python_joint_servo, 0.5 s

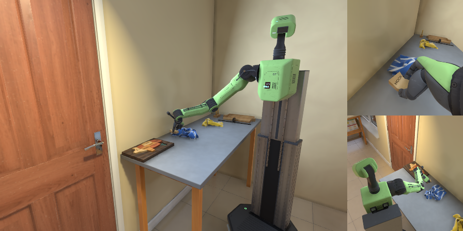R joints 14 43 63 -103 151, 343 -633 964, 11 -43 -89, -96 -29 3, 18, tips 15 25 124, 15 70 125, 6 45 63, -10 43 56. Torso joints 873. Base. Camera 1259 444 1420, -63 -75 -23, -76 65 -2
arm.servo_j([0.244, 0.748, 1.101, -1.804, 2.639])
arm.gripper.move(0.018)
arm.move_thumb(0.015, 0.025, 0.124)
arm.move_index(0.015, 0.070, 0.125)
arm.move_middle(0.006, 0.045, 0.063)
arm.move_ring(-0.010, 0.043, 0.056)
torso.move(0.873)
base.move(0.000, 0.000, 0.000)

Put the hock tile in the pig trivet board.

arm.servo_j([0.243, 0.748, 1.103, -1.801, 2.638])
arm.gripper.move(0.003)
arm.move_thumb(0.016, 0.043, 0.119)
arm.move_index(0.017, 0.052, 0.120)
arm.move_ring(-0.010, 0.042, 0.056)
base.move(0.026, 0.000, 0.045)
